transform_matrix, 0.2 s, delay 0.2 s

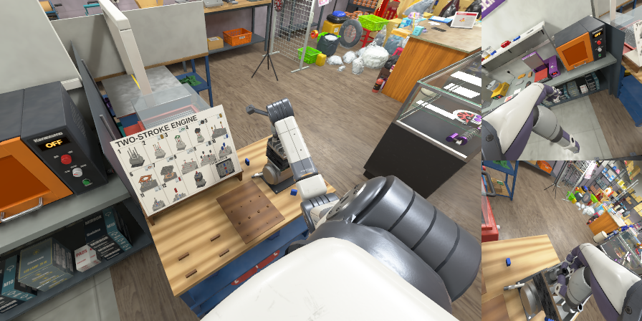R 483 -617 242, 1 0 -100, 43 -90 0, 1, tips 16 35 107, 18 58 107, 6 44 65, -9 41 58, -21 40 53. L 395 467 514, 0 -17 -98, -100 -1 0, 96, tips 15 12 123, 21 -106 124, 4 -106 125, -13 -107 122, -28 -104 102. Base. Head -44 47. Camera 106 -54 816, 49 -48 -73, -70 -72 0
right matrix: 0.905 0.426 0.006 0.483 0.426 -0.905 0.000 -0.617 0.005 0.003 -1.000 0.242; gripper: 0.001; thumb: 0.016 0.035 0.107; index: 0.018 0.058 0.107; middle: 0.006 0.044 0.065; ring: -0.009 0.041 0.058; little: -0.021 0.040 0.053
left matrix: 0.005 -1.000 0.002 0.395 -0.985 -0.006 -0.173 0.467 0.173 -0.001 -0.985 0.514; gripper: 0.096; thumb: 0.015 0.012 0.123; index: 0.021 -0.106 0.124; middle: 0.004 -0.106 0.125; ring: -0.013 -0.107 0.122; little: -0.028 -0.104 0.102
base: 0.000 0.000 0.000
head: -0.770 0.819

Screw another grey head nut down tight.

right matrix: 0.887 -0.463 -0.001 0.485 -0.463 -0.887 0.002 -0.615 -0.002 -0.001 -1.000 0.242; gripper: 0.000; thumb: 0.022 0.064 0.083; index: 0.026 0.030 0.083; middle: 0.006 0.045 0.063; ring: -0.010 0.041 0.057; little: -0.021 0.041 0.051
left matrix: 0.005 -1.000 0.002 0.395 -0.985 -0.006 -0.173 0.466 0.173 -0.001 -0.985 0.514
